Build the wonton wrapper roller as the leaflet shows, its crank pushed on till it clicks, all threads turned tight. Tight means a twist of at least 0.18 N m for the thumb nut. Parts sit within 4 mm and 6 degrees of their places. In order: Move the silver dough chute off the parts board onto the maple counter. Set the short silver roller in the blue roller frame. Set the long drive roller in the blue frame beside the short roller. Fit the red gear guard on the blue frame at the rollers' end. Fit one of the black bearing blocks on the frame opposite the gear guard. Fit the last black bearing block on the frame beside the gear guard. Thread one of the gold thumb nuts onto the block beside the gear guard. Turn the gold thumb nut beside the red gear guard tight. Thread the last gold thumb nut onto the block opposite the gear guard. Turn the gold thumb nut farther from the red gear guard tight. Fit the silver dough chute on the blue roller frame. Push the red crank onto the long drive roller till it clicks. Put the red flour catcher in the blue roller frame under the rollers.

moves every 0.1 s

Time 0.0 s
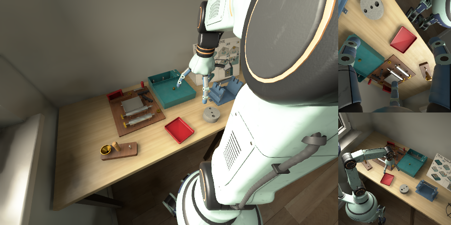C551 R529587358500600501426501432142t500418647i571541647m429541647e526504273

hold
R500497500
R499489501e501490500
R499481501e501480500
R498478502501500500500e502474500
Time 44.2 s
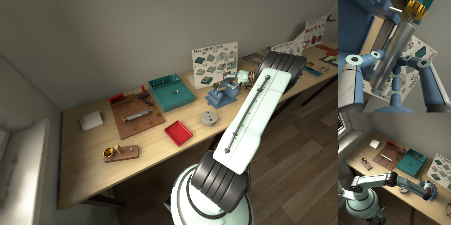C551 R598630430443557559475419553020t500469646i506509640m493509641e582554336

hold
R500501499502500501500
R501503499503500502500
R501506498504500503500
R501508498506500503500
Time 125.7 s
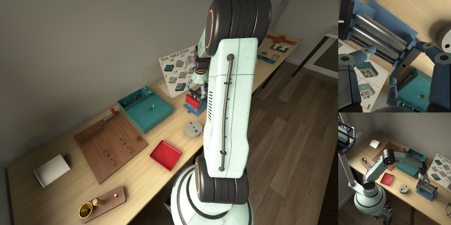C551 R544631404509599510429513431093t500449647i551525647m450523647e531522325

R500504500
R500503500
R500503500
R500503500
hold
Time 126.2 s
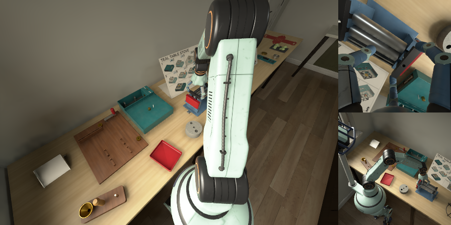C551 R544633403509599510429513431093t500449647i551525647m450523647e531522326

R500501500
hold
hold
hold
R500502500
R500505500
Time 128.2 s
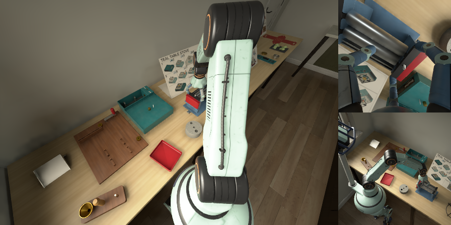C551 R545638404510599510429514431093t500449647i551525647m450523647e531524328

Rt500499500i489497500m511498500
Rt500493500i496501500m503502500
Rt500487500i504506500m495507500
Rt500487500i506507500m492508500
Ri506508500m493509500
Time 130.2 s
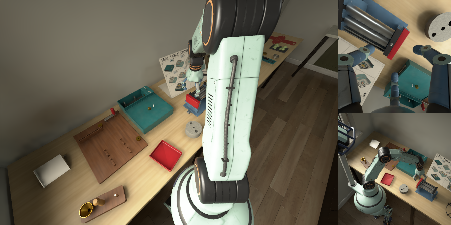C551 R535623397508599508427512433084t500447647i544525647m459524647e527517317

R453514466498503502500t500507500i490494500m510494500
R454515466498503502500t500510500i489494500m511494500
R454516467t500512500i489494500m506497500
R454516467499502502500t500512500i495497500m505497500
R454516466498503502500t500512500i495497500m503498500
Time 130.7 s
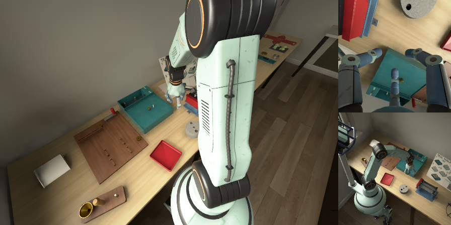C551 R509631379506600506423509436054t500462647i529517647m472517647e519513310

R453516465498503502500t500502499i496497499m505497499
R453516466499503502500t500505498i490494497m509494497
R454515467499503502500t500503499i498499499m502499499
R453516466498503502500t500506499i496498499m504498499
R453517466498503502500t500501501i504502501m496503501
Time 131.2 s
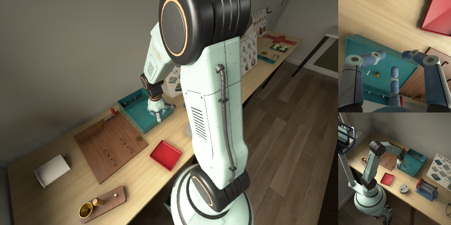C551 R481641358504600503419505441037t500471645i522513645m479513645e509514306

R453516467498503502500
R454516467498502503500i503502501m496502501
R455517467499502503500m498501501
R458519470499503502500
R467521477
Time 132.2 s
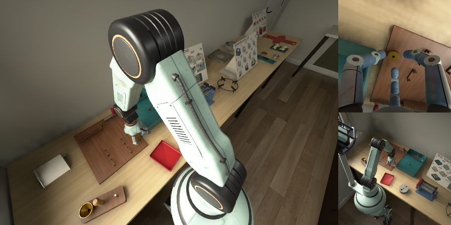C551 R452660338500600500416500446044t500470646i525515646m474515647e488524308

R500501501
hold
hold
R500505501500501500500
R500509502
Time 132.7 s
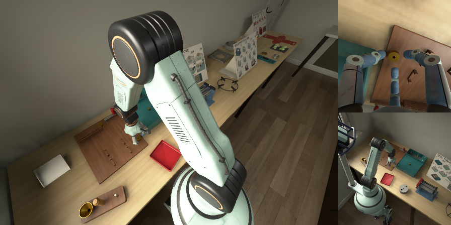C551 R452662339500600500415500447044t500470646i525515646m474515647e488525309

R500510502
R500509501
R500508500
R500506500
R500503500
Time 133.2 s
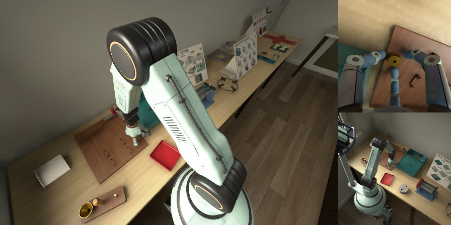C551 R452666339500600500415500447044t500470646i525515646m474515647e485528311

R500501500
hold
Rt500511500i491495500m510494500
hold
Rt500512500i490494500m511493500
Rt500502499i498499499m504498498
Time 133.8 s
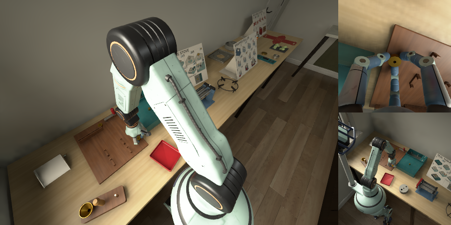C551 R452666339500600500415500447024t500481647i518510647m482511647e485528311

Rt500504497i494496496m506496496
Rt500508495i489493493m511494493
Rt500509496m511494494
hold
hold
R500495500
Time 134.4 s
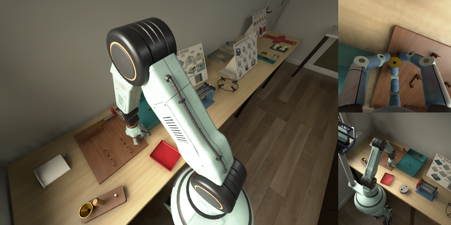C551 R452666339500600500415500447022t500481645i517509645m484510645e485528312

R500488500m509494495
R500482500
R500478500
R500471501
R501463501
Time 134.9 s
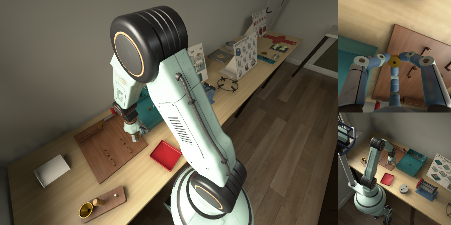C551 R452655339500600500415500447022t500481645i517509645m483509645e491522307

R505454504
R512449509
R525458518
R538471527
R545484533
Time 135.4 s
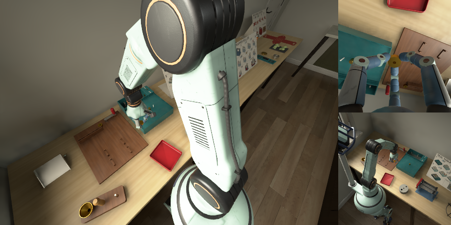C551 R461634345499600500415500447022t500481645i517509645m483509645e506512299

R548491534500500499500
R549495535
R549495534
R549495535i491493495m509495496
R550495536
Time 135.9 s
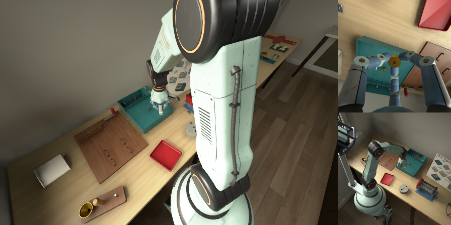C551 R487629363500600500415500447022t500481645i517509645m483509645e515511303

R550496535
R549496535
R549495535
R549495536
R549495535
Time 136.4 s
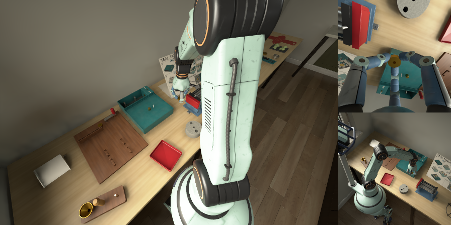C551 R514626382500600500416500447022t500481645i517509645m484510645e523514312

R549496534
R542497530
R533500524
R524503518
R518507513
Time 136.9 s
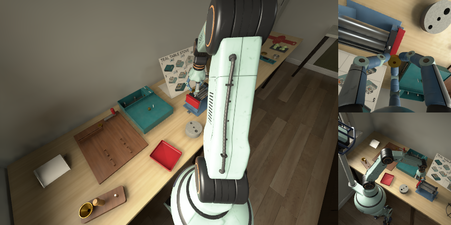C551 R538625398500600500416500446022t500481645i517509645m484510645e530520322

R510510507
R503511502
R499507500
hold
hold
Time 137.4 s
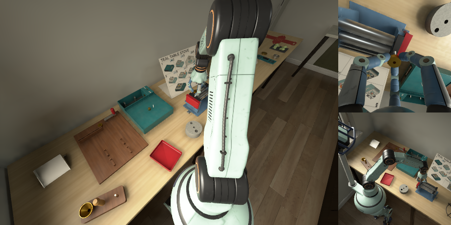C551 R540629400501600500416501447022t500481645i517509645m484510645e532522325

R500500500
R500501500
R501504499
R501507499
R501507499
R500506500
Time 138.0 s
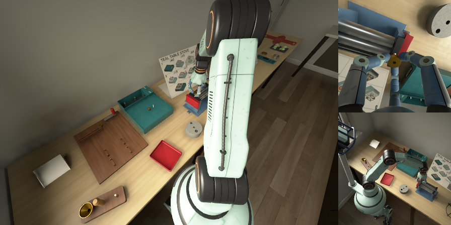C551 R541631399501600500416501447022t500481645i517509645m484510645e532522326

R500505500
R500504500
R500503500
R500503500t501509496i490494495m508494496
R500503500
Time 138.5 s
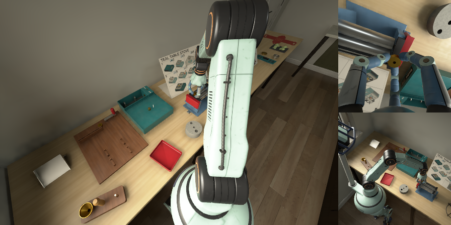C551 R541633399501600500415501447022t500481645i517509645m483510645e532523327

R500503500
R500503500
R500502500
R500502500
hold
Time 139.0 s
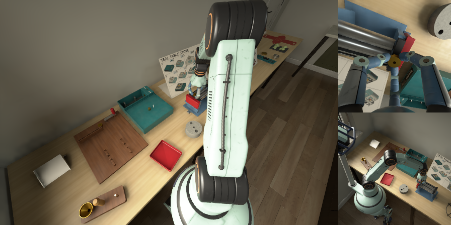C551 R541635399501600500415501447022t500481645i517509645m483509645e532524328

hold
R500501500501521500500t501511495i488492494m511493495
R500501500501543500500t501514493i484489491m515491492
R500501500501552500500t501515493i483489490m515490492
R501501500500554500500
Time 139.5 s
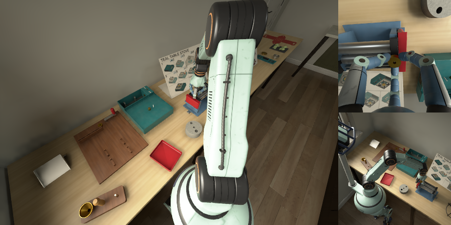C551 R541635399501600501400501494021t500482645i517508645m484510645e532523328

R500500500500553500500t501514493i482490490
R500500500500553500500t501514493m515489491
R500501500501552500500t501514493
R501501501501553500500
R501500501500552500500
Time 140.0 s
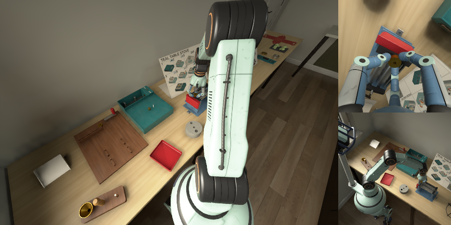C551 R541635399501600501433500574021t500482645i517508645m484510645e532523328

R501500501500553500500
R501501500501552500500
R501501500501552500500
R501500500500553500500t501514493i482491490
R501500500500553500500
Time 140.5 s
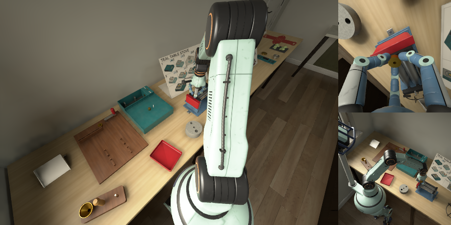C551 R541635399501600501534499594021t500482645i517508645m484510645e532524328

R501501500501553499500
R501500500501552499500
R501500500501553500500
R501501500501552500500
R501500499500553500500
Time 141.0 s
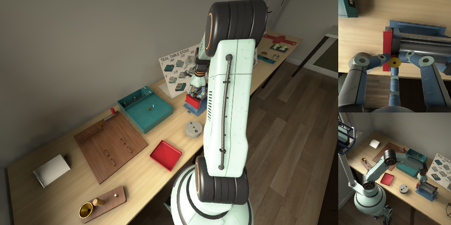C551 R541635400501600501597499523021t500482645i517508645m484510645e532524328

R501500499500553500500t501514493i481492490m515489492
R501501499501553500500
R501500499501552500500
R501500499500553500500
R501501499500553500500t501511495i486493493m512492494
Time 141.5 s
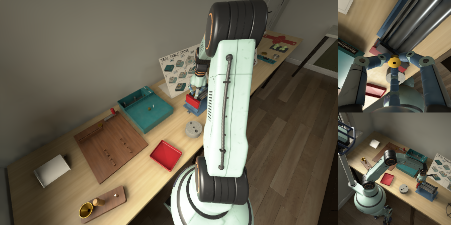C551 R541635400501600501579500439021t500482645i516509645m483509646e532524328

R500501499500552499500t500504498i495498498m504497498
R500501499500550499500t500499500i501500500m499501500
R500501499500531500500t500497500i503502500m497502500
R500501500500511500500t500497500i503502500m497502500
R500500500
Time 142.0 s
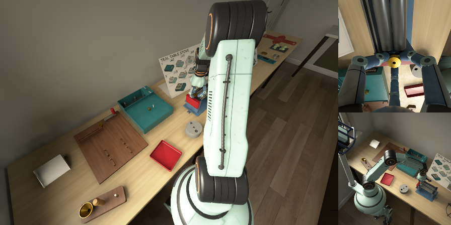C551 R541635399501600500514500401026t500479645i518510645m481511646e532524328

Rt500498500m498501500
R500500500500496500500t500497501i502501501m498501501
R500500500500477500500t500497501i502502501
R500499500500456500500t500497501i502502501m498501501
R500498500500446500500i502501501
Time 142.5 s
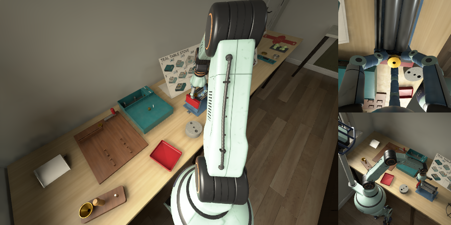C551 R541635399501600501546500411034t500475646i521512646m478513647e532524328

R500498500499446500500
R500499500499446500500
R500500500499445500500
R500500500499446501500
R500500500499445501500
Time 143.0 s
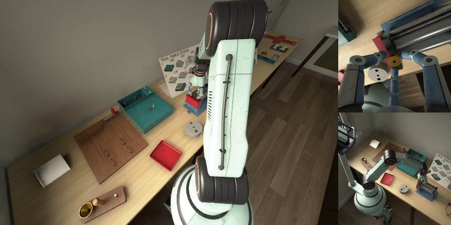C551 R541635399501600501598499483036t500474646i523513647m478513647e532523328

R500500500500445500500
R500500500500445500500
R500500500499445500500
R500500500499444500500
R500500500499445500500
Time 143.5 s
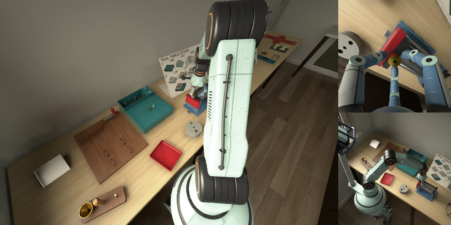C551 R541635399501600501558499582036t500474646i523513647m478513647e532523327

R500500500499445500500
R500501500499446500500
R500500500499446500500
R500500500499445500500
R500500500499445500500
